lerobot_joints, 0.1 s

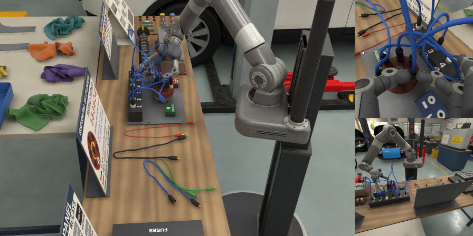R joints 34 44 -15 97 25 96 -88, 537 -204 119, 26 73 -63, 95 -33 1, 9, tips 0 -18 158, 30 93 177, 0 14 160, -30 95 176. Torso joints 811. Base. Camera 197 1501 1171, 11 -79 -60, -99 -17 3
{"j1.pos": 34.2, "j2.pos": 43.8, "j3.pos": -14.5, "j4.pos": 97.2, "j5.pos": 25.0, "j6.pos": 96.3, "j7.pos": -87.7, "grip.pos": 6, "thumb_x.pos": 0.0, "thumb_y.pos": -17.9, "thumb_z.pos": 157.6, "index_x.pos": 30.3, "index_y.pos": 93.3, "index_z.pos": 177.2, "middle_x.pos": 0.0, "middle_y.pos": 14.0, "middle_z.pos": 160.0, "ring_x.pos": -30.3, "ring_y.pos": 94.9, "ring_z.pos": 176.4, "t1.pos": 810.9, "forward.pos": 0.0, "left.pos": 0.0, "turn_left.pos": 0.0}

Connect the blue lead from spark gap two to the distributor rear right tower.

{"j1.pos": 34.2, "j2.pos": 44.0, "j3.pos": -14.5, "j4.pos": 96.8, "j5.pos": 24.9, "j6.pos": 96.6, "j7.pos": -87.5, "grip.pos": 3, "thumb_x.pos": 0.0, "thumb_y.pos": -24.9, "thumb_z.pos": 157.6, "index_x.pos": 30.3, "index_y.pos": 111.9, "index_z.pos": 167.6, "middle_x.pos": 0.0, "middle_y.pos": 18.5, "middle_z.pos": 157.5, "ring_x.pos": -30.3, "ring_y.pos": 113.2, "ring_z.pos": 165.8, "t1.pos": 811.1, "forward.pos": -0.1, "left.pos": 0.0, "turn_left.pos": 0.0}
